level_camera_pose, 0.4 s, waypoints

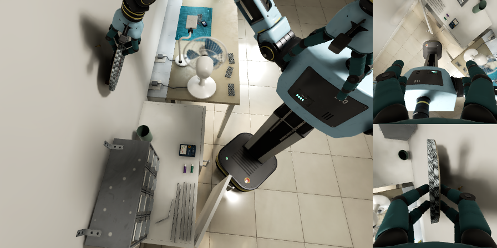R -219 445 494, -51 86 5, -86 -51 9, 11, tips 19 -16 130, 19 11 131, -19 11 131, -19 -16 131. L 280 306 267, 0 100 0, -64 0 77, 112, tips 19 66 131, 19 -66 131, -19 -66 131, -19 66 131. Camera 1856, -1 91 42, 100 1 0
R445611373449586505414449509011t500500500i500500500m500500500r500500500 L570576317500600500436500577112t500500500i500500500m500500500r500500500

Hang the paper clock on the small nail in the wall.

R439607374449586505415448509000t500510497i500483491m500483492r500515495
